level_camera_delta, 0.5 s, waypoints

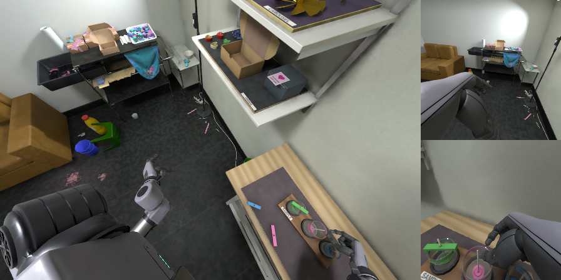R 543 754 -88, -24 85 46, 85 -5 53, 3, tips 17 33 125, 22 60 125, 5 43 75, -11 40 66, -27 38 60. L -235 685 222, 34 78 52, 83 1 -56, 96, tips 15 12 123, 26 -105 124, 5 -106 125, -16 -106 122, -40 -102 103. Base. Camera 903, 0 89 46, 100 0 0

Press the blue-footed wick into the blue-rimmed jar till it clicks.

R537492484472495470501t499499500i500500500m500500500r500500500l500500500 B500500500
